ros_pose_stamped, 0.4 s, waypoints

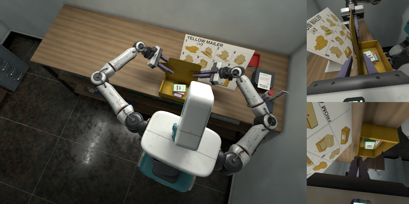R 506 59 956, -9 82 -57, -99 -12 0, 7. L 493 208 957, 9 -81 -58, -99 -11 0, 43. Base. Camera -98 35 2035, 29 17 -94, 40 -91 -4
right_pose: {position: {x: 0.5056, y: 0.0595, z: 0.9558}, orientation: {x: -0.662, y: 0.590, z: 0.346, w: 0.308}}
right_gripper: {position: 0.0074}
left_pose: {position: {x: 0.4927, y: 0.2076, z: 0.9567}, orientation: {x: 0.660, y: -0.594, z: 0.343, w: 0.308}}
left_gripper: {position: 0.0425}
base: {forward: 0.0000, left: 0.0000, turn_left: 0.000}

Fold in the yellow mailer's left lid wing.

right_pose: {position: {x: 0.5056, y: 0.0595, z: 0.9558}, orientation: {x: -0.661, y: 0.591, z: 0.346, w: 0.308}}
right_gripper: {position: 0.0000}
left_pose: {position: {x: 0.4921, y: 0.2109, z: 0.9564}, orientation: {x: 0.660, y: -0.593, z: 0.342, w: 0.308}}
left_gripper: {position: 0.0601}
base: {forward: 0.0001, left: -0.0001, turn_left: 0.000}
